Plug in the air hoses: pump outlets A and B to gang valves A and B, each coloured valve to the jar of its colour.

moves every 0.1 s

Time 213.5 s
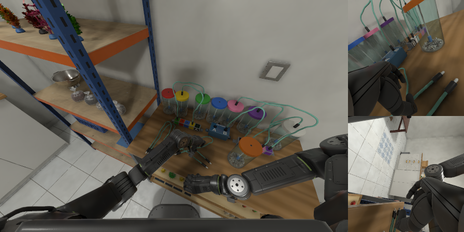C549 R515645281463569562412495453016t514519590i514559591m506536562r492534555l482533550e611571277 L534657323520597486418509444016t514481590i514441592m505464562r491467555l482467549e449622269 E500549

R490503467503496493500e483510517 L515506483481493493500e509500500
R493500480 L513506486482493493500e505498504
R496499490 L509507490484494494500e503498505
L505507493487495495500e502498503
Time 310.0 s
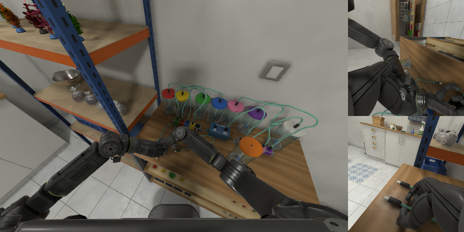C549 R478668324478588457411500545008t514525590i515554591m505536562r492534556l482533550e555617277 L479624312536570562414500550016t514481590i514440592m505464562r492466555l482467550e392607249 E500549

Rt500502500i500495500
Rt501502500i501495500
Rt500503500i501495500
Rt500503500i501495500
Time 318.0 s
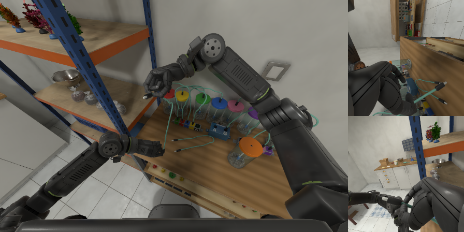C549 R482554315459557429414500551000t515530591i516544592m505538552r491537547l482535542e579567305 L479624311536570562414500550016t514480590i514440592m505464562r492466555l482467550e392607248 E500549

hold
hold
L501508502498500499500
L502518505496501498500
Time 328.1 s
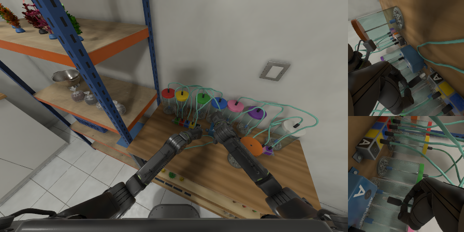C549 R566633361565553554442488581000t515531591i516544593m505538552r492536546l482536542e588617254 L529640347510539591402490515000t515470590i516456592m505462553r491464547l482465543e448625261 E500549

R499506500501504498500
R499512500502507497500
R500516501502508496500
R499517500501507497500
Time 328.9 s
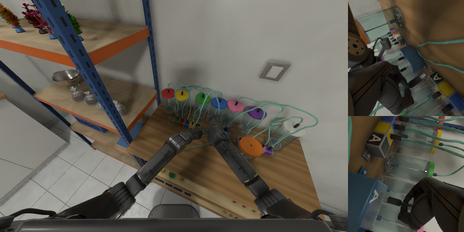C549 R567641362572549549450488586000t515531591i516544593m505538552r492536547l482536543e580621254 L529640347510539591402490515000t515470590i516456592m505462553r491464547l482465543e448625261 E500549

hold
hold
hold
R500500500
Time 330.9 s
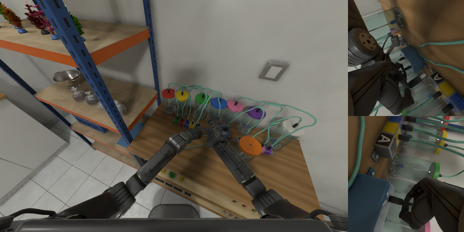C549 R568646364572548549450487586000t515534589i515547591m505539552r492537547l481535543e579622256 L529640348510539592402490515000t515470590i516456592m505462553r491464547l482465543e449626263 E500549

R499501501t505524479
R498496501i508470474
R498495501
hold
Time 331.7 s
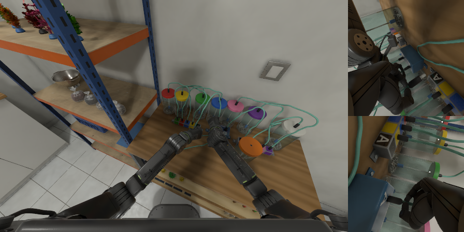C549 R567645362572549549450488586000t515534589i515548591m505539552r492537547l482535543e579622253 L529640347510539591402490515000t515470590i516456592m505462553r491464547l482465543e448625261 E500549

R499498499
hold
hold
hold
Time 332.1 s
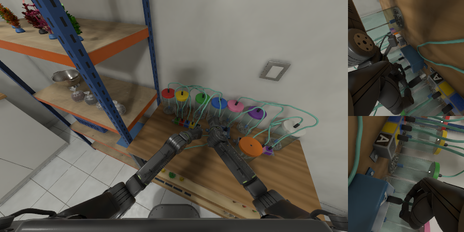C549 R567645362572549549450488586000t515534589i515548591m505539552r492537547l482535543e579622253 L529640347510539591402490515000t515470590i516456592m505462553r491464547l482465543e448625260 E500549

hold
Rt505523480i508471475m500499501
Rt503514489i505480486m500499503r500499501l500500502
R499499499t500498499i500499497m500498506r500499504l500499503
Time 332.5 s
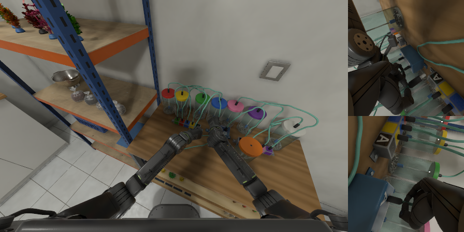C549 R567645362572549549450488586000t515533590i515547592m505538553r492536547l481535543e579622253 L529640347510539591402490515000t515470590i516456592m505462553r491464547l482465543e448625260 E500549

Rt499487501i498512500m500499505r500498507l500499505
Rt499486502i498514500r500498507
R497499498t499487502i498512501m500500502r500499506
R493499495t500495500i500504500m500500504r500500504l501499503
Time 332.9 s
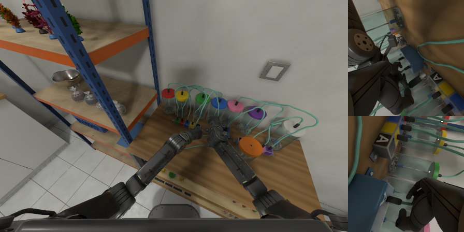C549 R567645362572549549450488586013t514521591i514558591m505537558r492534554l481534548e579622253 L529640347510539591402490515000t515470590i516456592m505462553r491464547l482465543e448625261 E500549

R489499491t500500499r499500503
R487498486i500499500 L498499503502500499500
R487496481t500501500r500500499 L497499506503500499500
R489494475 L498499511504501498500
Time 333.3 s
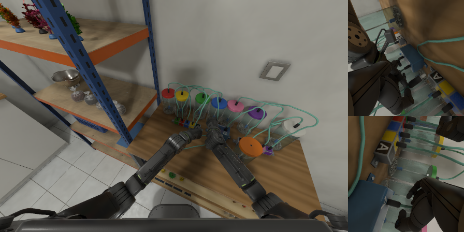C549 R564645359572549549450488586016t514519590i514560591m505536562r491534558l482533550e577623250 L528640348510538592402491515000t515470590i516456592m505462553r491464547l482465543e448625261 E500549

R491491472 L501499515505501498500
R495487467r500500499 L505499520506501498500
R498483465 L508499524506500497500
R500479462 L511499527506500497500
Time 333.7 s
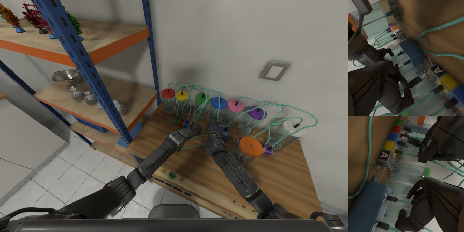C549 R561641348572549549450488586016t514520591i514559592m505536562r492534556l482533550e580623243 L530640355512532594401492515000t515470590i516456592m505462553r491464547l482465543e449623266 E500549

R500476462e515495476 L514499528507500497500
R500475464 L516499528507501498500
R499477468 L515499526506501498500e513481530
R499484478 L513499523505501498500e512481528
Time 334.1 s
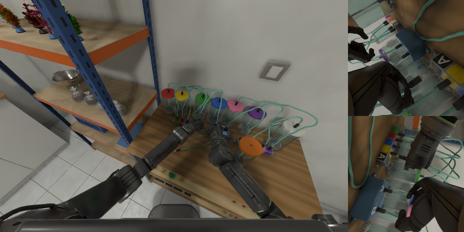C549 R561633336572549549450488586016t514520591i514559592m505536562r492534556l482533550e584622235 L535639365513524596401494515000t515470590i516456592m505462553r491464547l482465543e454618275 E500549

R499491489 L511500519504501498500e511483522
L507500511e509488514
L503499505e505494507
Le501497503
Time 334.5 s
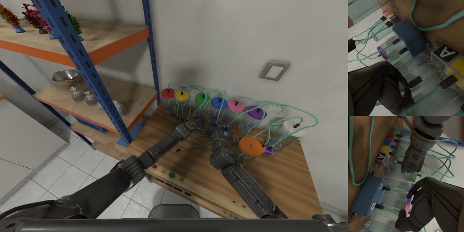C549 R561631333572549549450488586016t514520591i514559592m505536562r492534556l482533550e585621233 L538640370515520597401495516000t515470590i516456592m505462553r491464547l482465543e457614281 E500549

hold
hold
hold
hold
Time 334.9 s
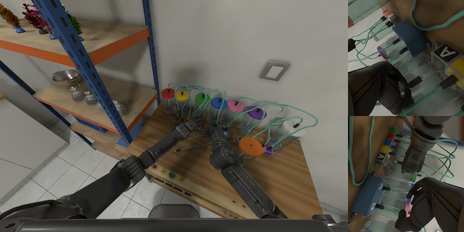C549 R561631333572549549450488586016t514520591i514559592m505536562r492534556l482533550e585621233 L539640370515520597401495516000t515470590i516456592m505462553r491464547l482465543e457614281 E500549

hold
L499500499
L500503498
L501508498500500499500
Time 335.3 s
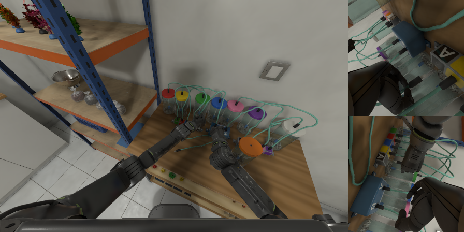C549 R561631333572549549450488586016t514520591i514559592m505536562r492534556l482533550e585621233 L539640370515520597401495516000t515470590i516456592m505462553r491464547l482465543e457614281 E500549

L501513498499500499500
L501517498
L501516499
L500512499
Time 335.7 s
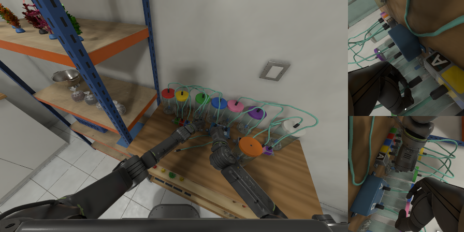C549 R561631333572549549450488586016t514520591i514559592m505536562r492534556l482533550e585621233 L539645370515521597401496516000t515470590i516456592m505462553r491464547l482465543e460613281 E500549

L499506499
L499502498
hold
hold
hold
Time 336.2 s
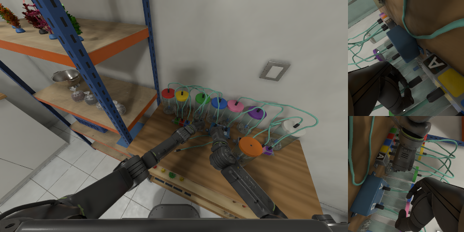C549 R561631333572549549450488586016t514520591i514559592m505536562r492534556l482533550e585621233 L539647370515521597401496516000t515470590i516456592m505462553r491464547l482465543e460613281 E500549

L499500499
L498501499
L498503499
L498505498
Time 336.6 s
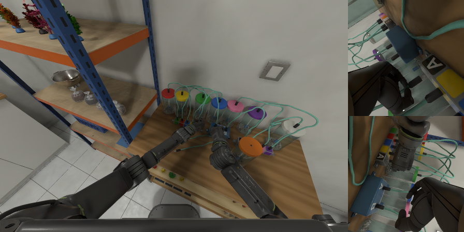C549 R561631333572549549450488586016t514520591i514559592m505536562r492534556l482533550e585621233 L539648370515521597401496516000t515470590i516456592m505462553r491464547l482465543e460613281 E500549

L499506498
L499506499
hold
hold
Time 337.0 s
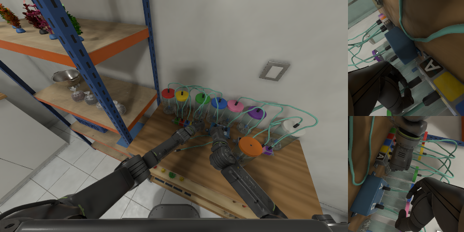C549 R561631334572549549450488586016t514520591i514559592m505536562r492534556l482533550e585621233 L539649370515521597401496516000t515470590i516456592m505462553r491464547l482465543e461612282 E500549

L498502499
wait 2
L498515500
L498526501
L498526501
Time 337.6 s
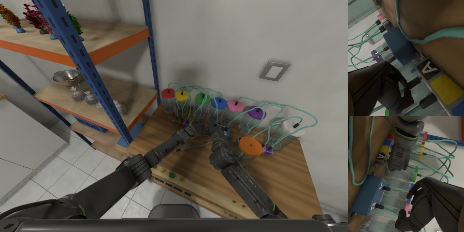C549 R561631334572549549450488586016t514520591i514559592m505536562r492534556l482533550e585621234 L540651371515520597401497516000t515470590i516456592m505462553r491464547l482465543e464611283 E500549

L496519500
L495509500498499501500
L496496501
L497494500
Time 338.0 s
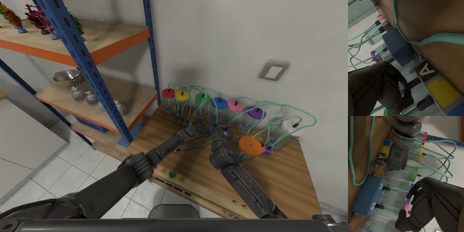C549 R561631334572549549450488586016t514520591i514559592m505536562r492534556l482533550e585621234 L540652371515521597401497516000t515470590i516456592m505462553r491464547l482465543e464611284 E500549

hold
hold
hold
Lt503478485i505522482
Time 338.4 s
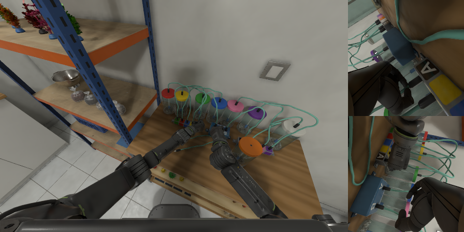C549 R561631334572549549450488586016t514520591i514559592m505536562r492534556l482533550e585621233 L539651370515522597401496516000t515470590i516456592m505462553r491464547l482465543e462612281 E500549

Lt502482489i504518486m500499499l500500499
Lt502484490i504517488
Lt502482489i504518486
Lt503479486i505520483m500501500
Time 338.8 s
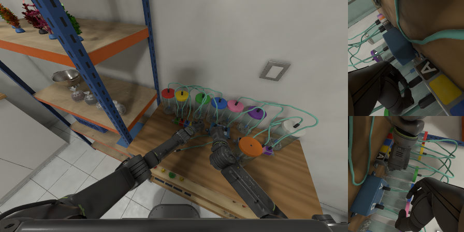C549 R561631333572549549450488586016t514520591i514559592m505536562r492534556l482533550e585621233 L539651370515521597401497516000t515470590i516456592m505461552r491464547l481465542e462612281 E500549

Lt503478485i505521482m500501501l500500501
Lt502481488i504518486m500501502r500500501
L499499499t501493495i501505494m500501505r500501504l501502502
Lt500506500i499490499m500501507r501502507l501502506
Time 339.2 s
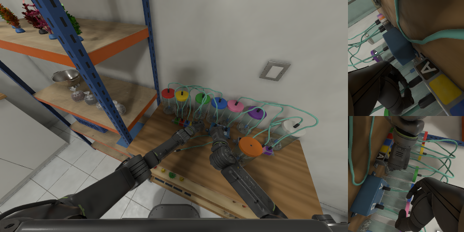C549 R561631333572549549450488586016t514520591i514559592m505536562r492534556l482533550e585621233 L539651370515521597401497516000t515470590i516456592m505463554r491464548l481465543e462612281 E500549

Lt499510501i498485500r500501504l501502506
Lt499512502i498484501
Lt499507501i499492501m500500502r500500502
Lt500502500i500499500m500500503l500500501
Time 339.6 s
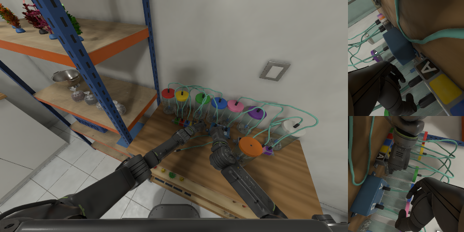C549 R561631333572549549450488586016t514520591i514559592m505536562r492534556l482533550e585621233 L539651370515521597401497516017t514481591i514440592m505464560r491465553l482467549e462612281 E500549

hold
Lr500500501
hold
Lr500501501
L499499498
L498499495
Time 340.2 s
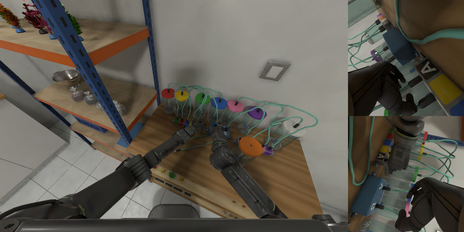C549 R561631333572549549450488586016t514520591i514559592m505536562r492534556l482533550e585621233 L539651370515521597401497516016t514481591i514441592m505464562r492466555l482467550e462612281 E500549

L498499491
R497500498499501502500 L497499482
R494501498497501506500 L495498473
R488503498495501512500 L490497466499501501500
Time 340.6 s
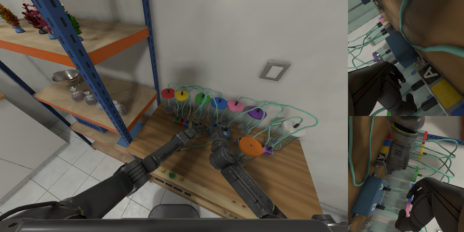C549 R561631333572550548451488586016t514520591i514559592m505536562r492534556l482533550e584622233 L539651366515522597401497516016t514481591i514441592m505464562r492466555l482467550e459616276 E500549

R482506498493502517500 L485496461496503502500
R477509497492502520500 L475493460493505503500e456516478
R474511497491502522500 L464491462490507505500
R472513497491502522500 L455487465487509506500
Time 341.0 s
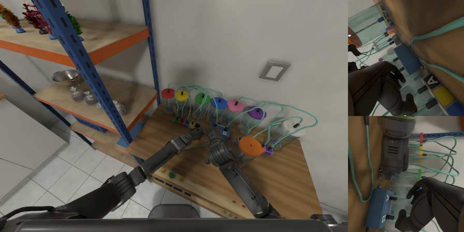C549 R553635333559570541456485589016t514520591i514559592m505536562r492534556l482533550e579624235 L531649352518529594402494520016t514481591i514441592m505464562r492466555l482467550e446622268 E500549

R471514496491502522500 L450484470486510507500
R470515497491502522500 L448481473486510507500
R470516497490501523500 L447478476486510508500
R470516497490501522500 L448475477487509508500e436465514
